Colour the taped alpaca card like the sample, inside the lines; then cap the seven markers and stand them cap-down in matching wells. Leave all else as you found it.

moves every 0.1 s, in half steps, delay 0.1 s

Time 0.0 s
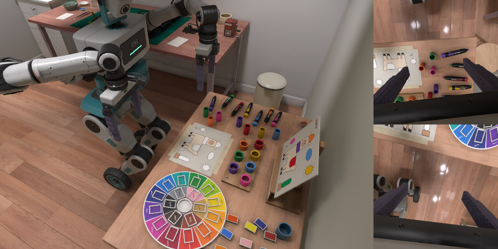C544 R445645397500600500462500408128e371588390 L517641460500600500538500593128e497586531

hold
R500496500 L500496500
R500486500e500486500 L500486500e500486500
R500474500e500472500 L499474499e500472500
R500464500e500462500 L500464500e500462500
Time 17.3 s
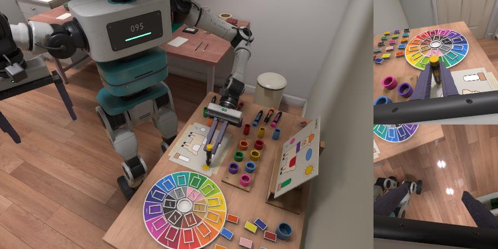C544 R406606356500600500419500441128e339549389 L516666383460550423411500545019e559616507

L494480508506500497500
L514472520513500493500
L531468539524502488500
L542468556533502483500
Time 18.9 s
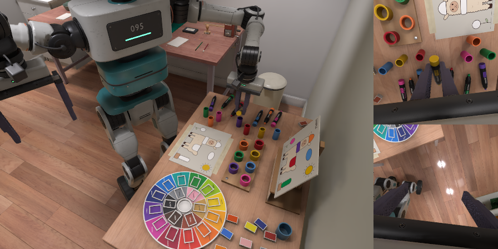C544 R406606356500600500419500441128e339549389 L554664436505599511411499545019e566593503

L550552571537500481500
L548556565535500481500
L541558555529502484500e495516480
L531558545522502488500
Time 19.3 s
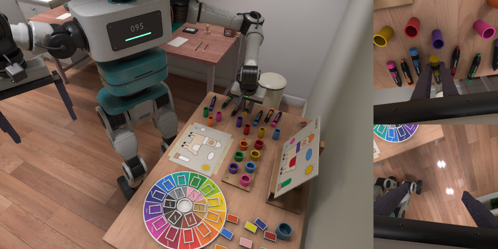C544 R406606356500600500419500441128e339549389 L565676451518591537411499545019e565597499

L519546526512500492500
L510532513506500497500
L503516503501500499500
hold
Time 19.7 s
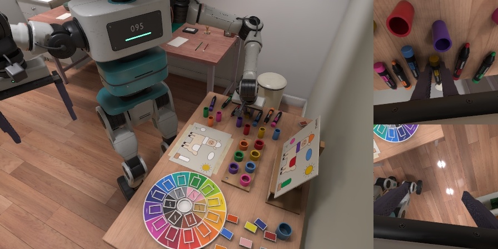C544 R406606356500600500419500441128e339549389 L569685457523586545411499545019e564601496

hold
L500500500
L500500500500500500519
hold
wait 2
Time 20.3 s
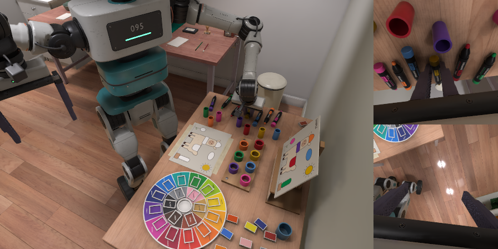C544 R406606356500600500419500441128e339549389 L569685456523586545411500545019e564601496

hold
hold
L499498501500498500500
L497490506492486497500
L494482511483472491500
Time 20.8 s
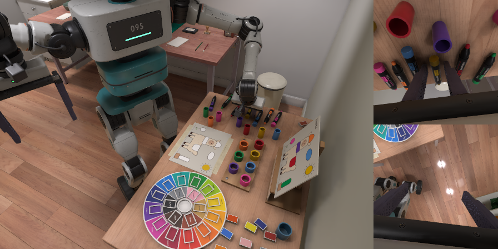C544 R406606356500600500419500441128e339549389 L569685457523586545411500545038e564601496

L488480517474454486500
L485482522464438485500
L484484526462428486500
L484486526464424490500
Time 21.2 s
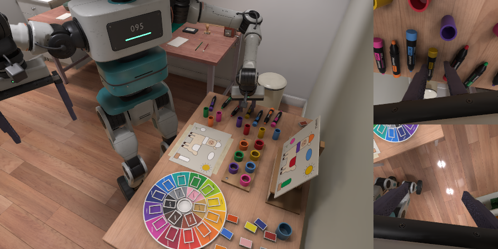C544 R406606356500600500419500441128e339549389 L566681460518592534402515512038e566598508

L484488524465424495500
L482490525468422498500
L482490525472420502500
L484490524472420505500
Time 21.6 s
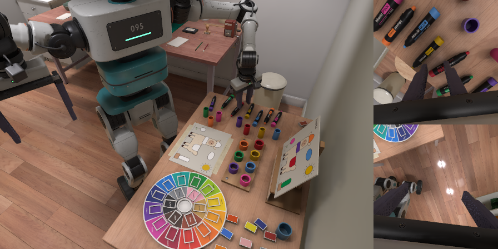C544 R406606356500600500419500441128e339549389 L563678466508598515414515451038e563593528

L482492525474420511500
L481492526475420515500
L482492525478420518500
L484494526482420522500
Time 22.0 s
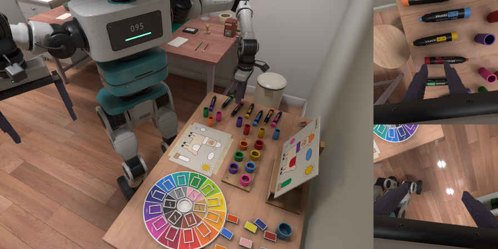C544 R406606356500600500419500441128e339549389 L559676471498600497459496409038e557586545

L482496525484422526500
L482496525486422529500e460472548
L482496528490424534500
L484496524492426538500
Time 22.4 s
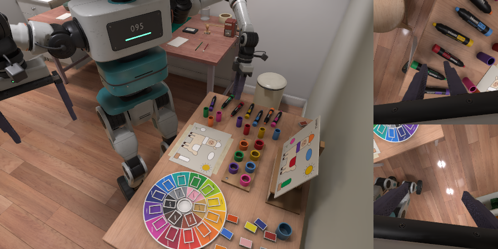C544 R406606356500600500419500441128e339549389 L555675477486597479521482404038e548578557

L482502525494428541500
L484504524497434538500
L488508519499450531500
L493512513499468523500
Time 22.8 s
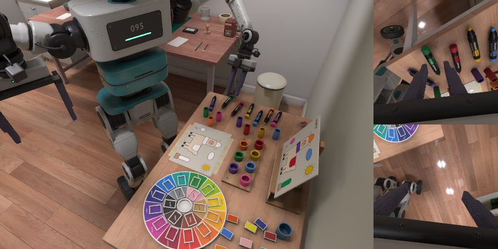C544 R406606356500600500419500441128e339549389 L551675482475590463572492431038e541573563

L496508504500486511500
hold
hold
hold
L500500500500500500500
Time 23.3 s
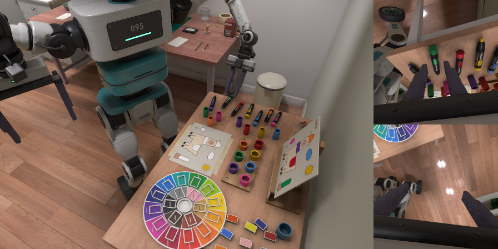C544 R406606356500600500419500441128e339549389 L550677484471587459582500443038e540573564

L499508501
L497522500
L499532499
L500534500
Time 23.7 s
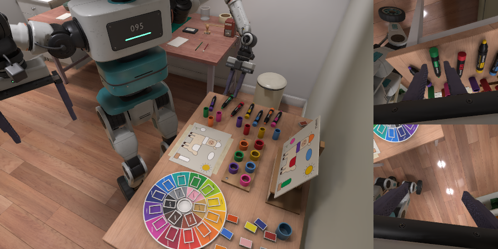C544 R406606356500600500419500441128e339549389 L550680484471587459582500443038e541574563

L499528501
L500520500
L500512500500500500462
hold
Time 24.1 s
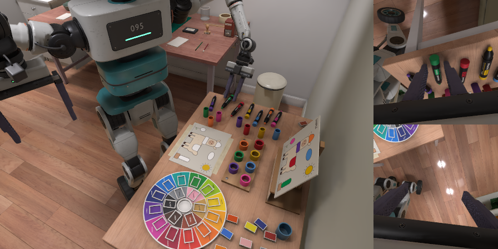C544 R406606356500600500419500441128e339549389 L550686484471586459582500443038e544576560

hold
hold
hold
hold
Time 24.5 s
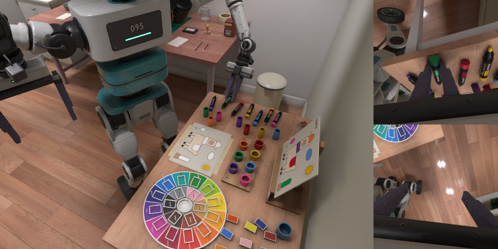C544 R406606356500600500419500441128e339549389 L550686484471587459582500443020e544576560

hold
hold
L499492493499506499500
L493478481493516496500e494504508
L484466463485532490500
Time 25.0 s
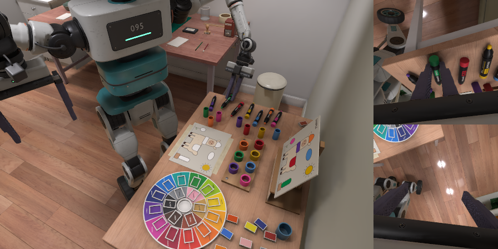C544 R406606356500600500419500441128e339549389 L549684482471586459580498440019e544576560

L476458443476546484500
L470456430472556479500
L467458424470560476500
L464460421467560476500
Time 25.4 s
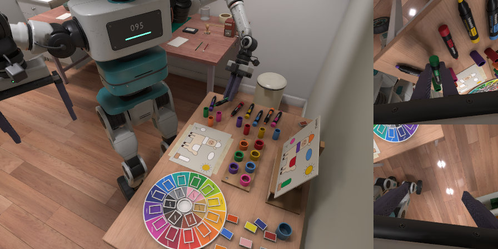C544 R406606356500600500419500441128e339549389 L543674467466582455546473415019e547579558

L463462422464560476500
L460466422463558475500
L457468422463558475500
L457468422464556473500
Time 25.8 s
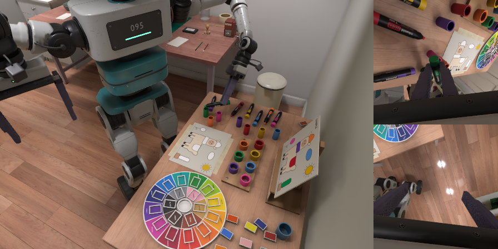C544 R406606356500600500419500441128e339549389 L535667452460577451504448415019e551582553

L456470424461556473500
L451472425460556472500
L450474426458554470500
L448476428457552472500
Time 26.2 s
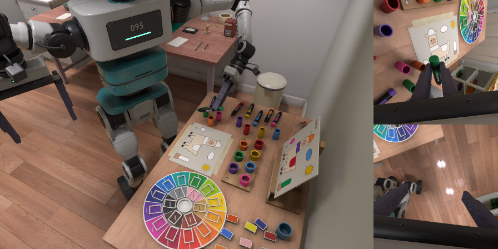C544 R406606356500600500419500441128e339549389 L525661435454572448458430442019e558586543

L448480430457552472500
L447482432456552470500
L445484433454550469500
L444490435453550467500e515522434
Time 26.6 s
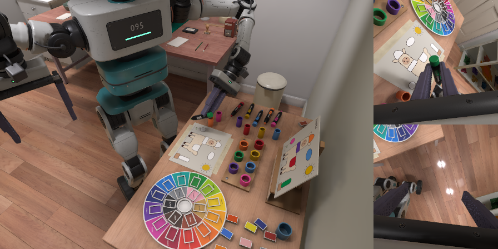C544 R406606356500600500419500441128e339549389 L513656419448565445427432490019e563592529

L443494436450548467500
L442498439450548467500
L444504443450546467500
L445514445447544467500
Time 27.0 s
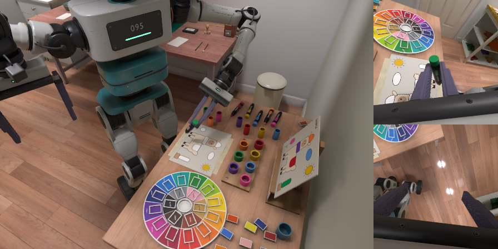C544 R406606356500600500419500441128e339549389 L500656405442558443419458541019e565598515

L448522447449542469500
L456528459458534473500
L473530474472522482500
L488524487485510490500
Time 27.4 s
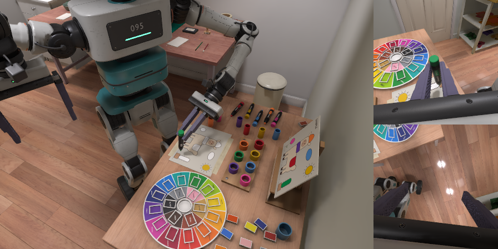C544 R406606356500600500419500441128e339549389 L490661395437551442430494571019e563609502

L496512496493504496500
hold
hold
L501506499
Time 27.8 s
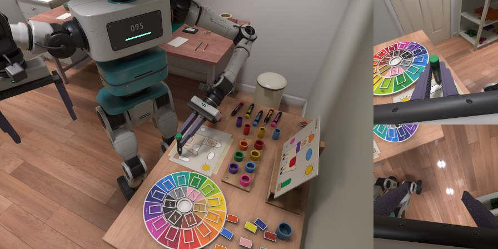C544 R406606356500600500419500441128e339549389 L489663394436550441432500573019e561612501

L501514499
L500514500
L503512500
L511506495
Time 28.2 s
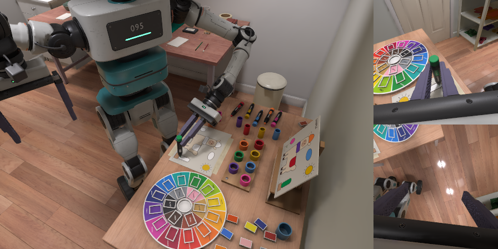C544 R406606356500600500419500441128e339549389 L489666394436550441432500573019e561613501

L520504492500500497500
L524504488
L527504488
L527504488
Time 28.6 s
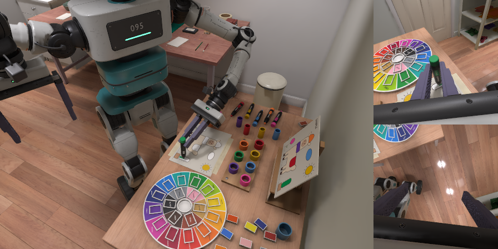C544 R406606356500600500419500441128e339549389 L494666391437550441432501574019e560614500

L524504491
L516504499
L504504510
L491504514
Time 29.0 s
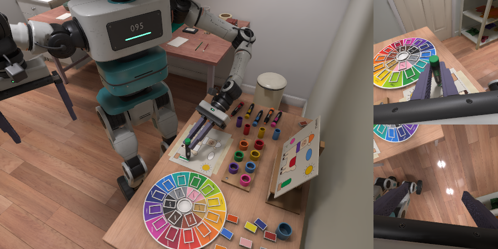C544 R406606356500600500419500441128e339549389 L497666391437550441432501573019e560615500

L480504516
L475504515
L478502512501500501500e504492499
L481502512
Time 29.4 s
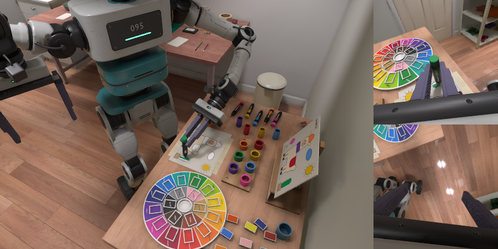C544 R406606356500600500419500441128e339549389 L493666393437550441432501573019e560614502

L483502511
L483502508
L481502507
L485502495
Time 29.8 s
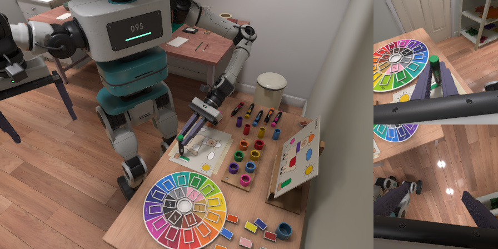C544 R406606356500600500419500441128e339549389 L490666395437550441432501573019e561612502

L491502484
L502502482
L516502485
L524502488
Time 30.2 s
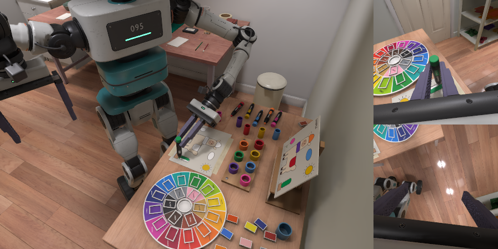C544 R406606356500600500419500441128e339549389 L489666392437550441432500573019e561613499

L527502488
L524502488
L522502488
L522502491
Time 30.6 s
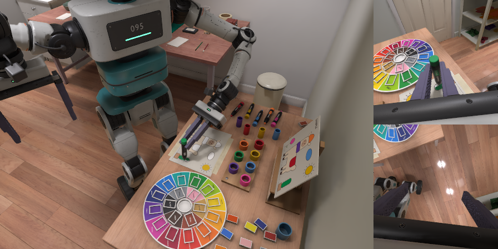C544 R406606356500600500419500441128e339549389 L494666390436550441432500573019e560614499

L520504495
L515504505
L508504517
L497504520
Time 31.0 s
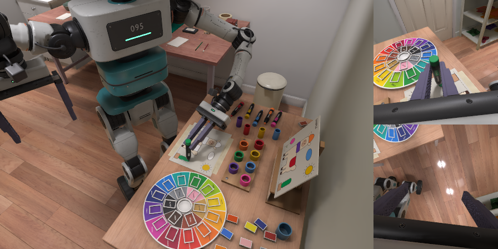C544 R406606356500600500419500441128e339549389 L497666390437549440432501573019e560615500

L484502515
L476496509
L479490504
L493480510504500496500
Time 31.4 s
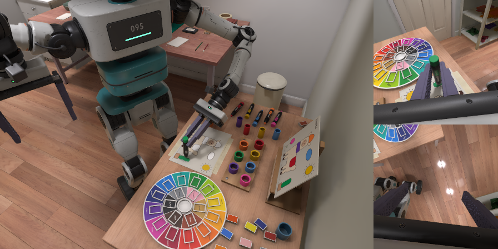C544 R406606356500600500419500441128e339549389 L494666393437550441432501573019e561613502

L508472523510498490500
L524468543520494481500
L535468563526492473500
L544474574531492468500
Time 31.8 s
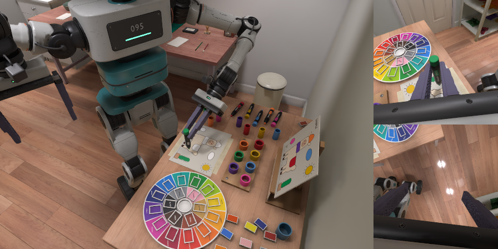C544 R406606356500600500419500441128e339549389 L497659400445563445429500571019e564604503

L549482578534490468500
L550490579536490469500e507448513
L550496582539490469500
L553504585541490467500
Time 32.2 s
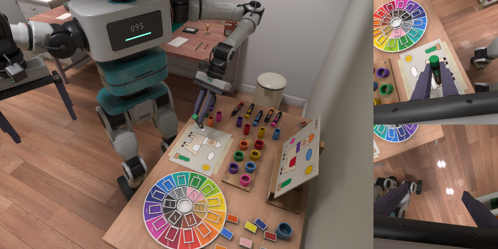C544 R406606356500600500419500441128e339549389 L509656419470588463424501565019e567588509

L554512587541490467500
L555518585542490469500
L554524584542490472500
L553532585542490472500e501492475
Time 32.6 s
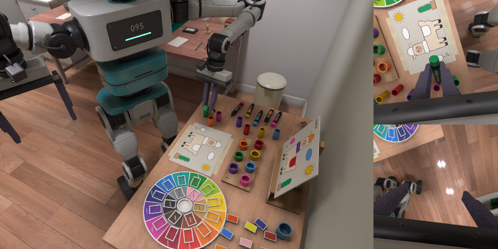C544 R406606356500600500419500441128e339549389 L520659435491599487419501559019e567585507

L553536582540490473500e499498473
L551542581540490476500e499502473
L550548579539490477500e498514474
L549552575537492479500e498520474
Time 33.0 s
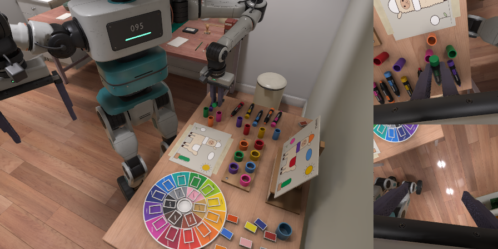C544 R406606356500600500419500441128e339549389 L532669456512597520414500551019e567585501

L546558569533494480500
L538558558529494484500
L530556546522494488500
L519546529514496492500
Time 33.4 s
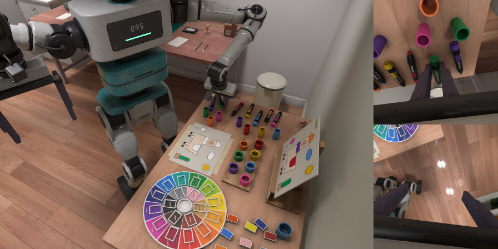C544 R406606356500600500419500441128e339549389 L540680468521589541412499547019e566590497

L508532514
L501514504501500499500
hold
L499500499
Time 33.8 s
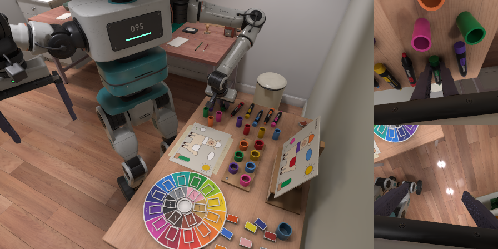C544 R406606356500600500419500441128e339549389 L542686471523586545411500546019e566594495

hold
L500500500500500500519
hold
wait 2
L500498500
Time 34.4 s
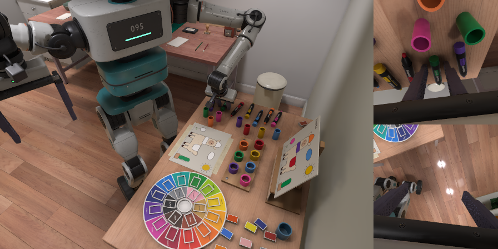C544 R406606356500600500419500441128e339549389 L542686471523586545411500546038e566594495

L494488500500498500500
L489474500500496500500
L474462502500492500500
L459458503500486500500
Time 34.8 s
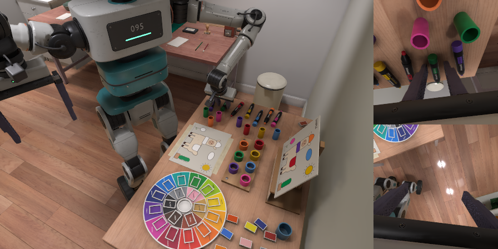C544 R406606356500600500419500441128e339549389 L541683471522586545411500545038e566593495

L446464504500480500500
L443476504500480500500
L457496504500486500500
L477510502500490500500
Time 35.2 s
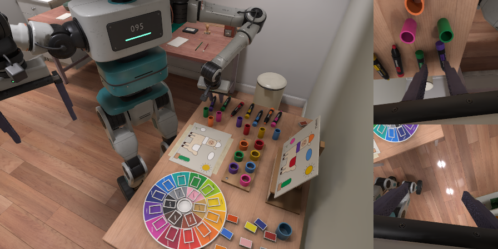C544 R406606356500600500419500441128e339549389 L530675471517587547406500533038e566592493

L490510501
hold
L500502500
hold
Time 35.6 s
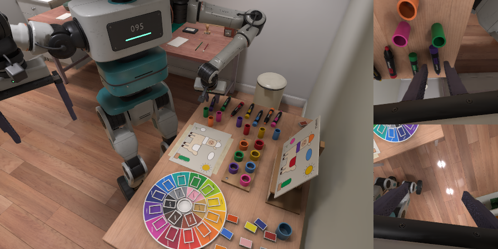C544 R406606356500600500419500441128e339549389 L527677472515587548404500529038e565593491

L500502500
L499514499
L499528499
L499534499
L499532499
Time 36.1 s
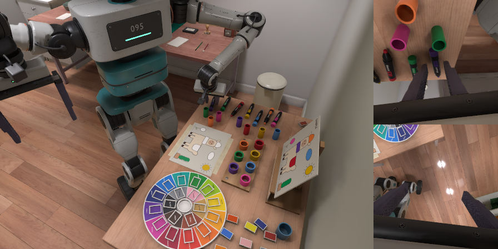C544 R406606356500600500419500441128e339549389 L527680472515586548404500529038e565595491

L500524500
L500516500499500501462
hold
L500502500500500500500
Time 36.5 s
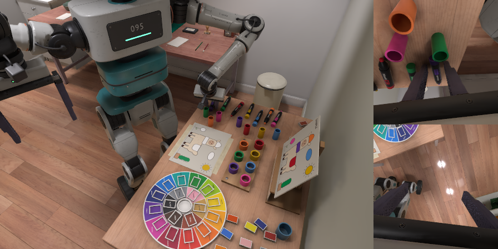C544 R406606356500600500419500441128e339549389 L527685471514587548404500529038e564598490

L500500500
hold
hold
L501496499
L503482492496502501500
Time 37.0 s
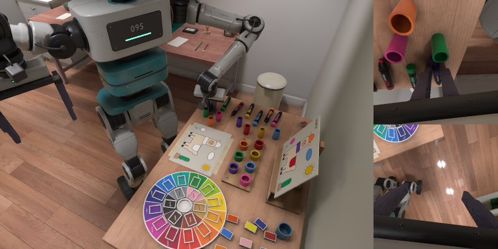C544 R406606356500600500419500441128e339549389 L527686471514587548404500529019e564598490

L508466479490504504500e507468510
L514452457480506508500e511458526
L519444436470510512500
L518444423461514514500
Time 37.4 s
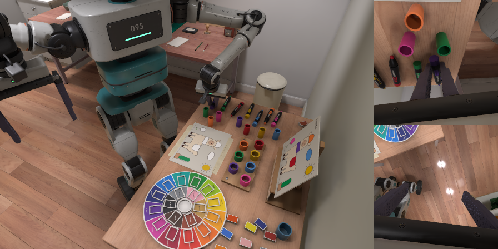C544 R406606356500600500419500441128e339549389 L528679466513591540405499532019e566592493

L515448417456516517500
L508452415451518521500
L501456414450518525500
L494460415448520530500
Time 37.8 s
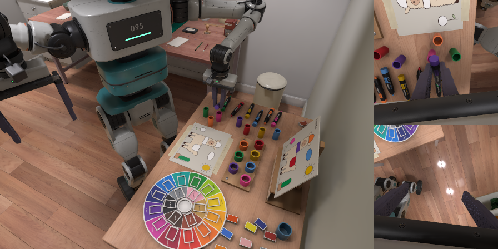C544 R406606356500600500419500441128e339549389 L532667448503600507410499543019e567586507

L487462416445520532500
L478468422445520535500
L468474425445522538500
L458482429446522542500
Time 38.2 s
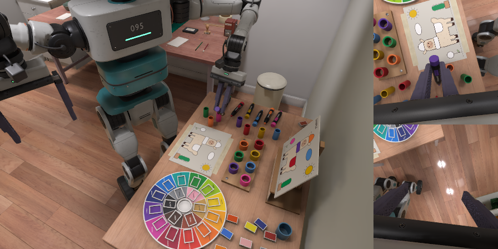C544 R406606356500600500419500441128e339549389 L528658428473590465419499559019e565587525

L452492438449520542500
L448510447455518540500
L448526459462516536500
L464534476477510525500
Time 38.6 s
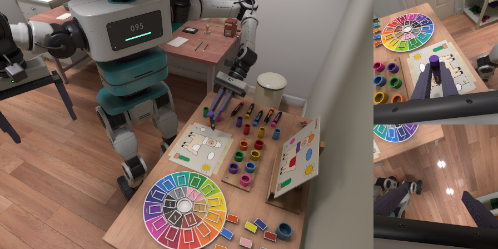C544 R406606356500600500419500441128e339549389 L519657416446564445428499570019e564593525

L480534491488504511500e498526486
L490522498e500508492
hold
hold
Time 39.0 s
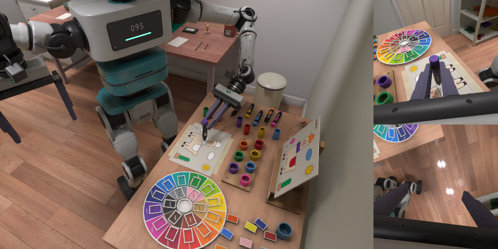C544 R406606356500600500419500441128e339549389 L514663413437550441431500573019e563601522

hold
hold
L499508499
L499516499
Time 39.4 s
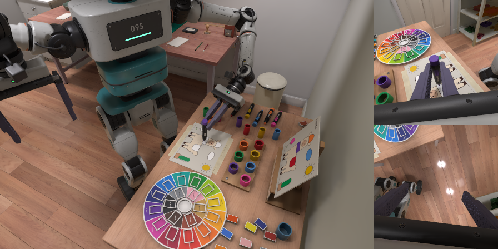C544 R406606356500600500419500441128e339549389 L514663413437550441432500573019e563601522

L500516500
L503512503501500501500
L505506511
L508504520
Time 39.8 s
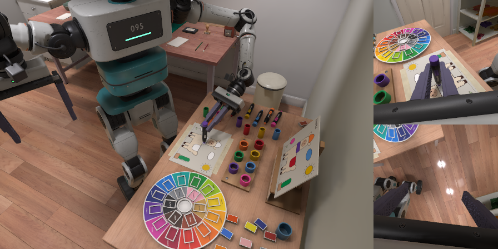C544 R406606356500600500419500441128e339549389 L514666413436549441432500573019e563602521

L509504522
L509504522
L514504520
L515504519
